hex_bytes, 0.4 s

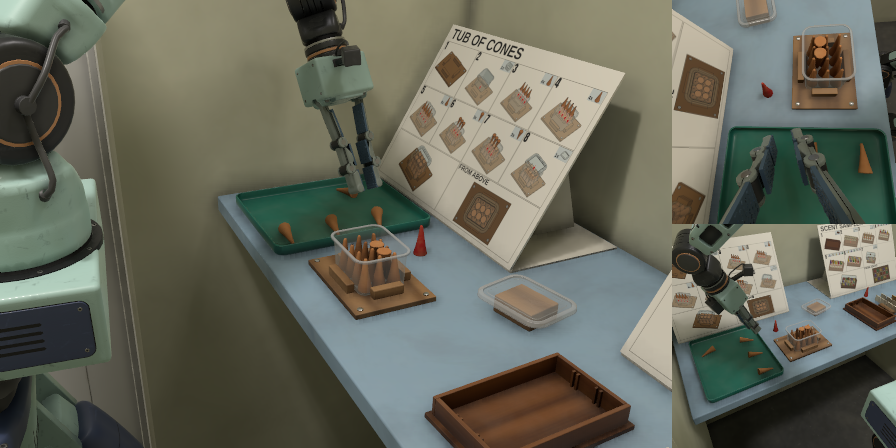R 40 385 1003, 28 89 -36, -78 -1 -63, 23. Camera 476, 0 42 91, 100 0 0

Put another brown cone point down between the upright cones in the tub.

5155B275A82D2E37C2D58
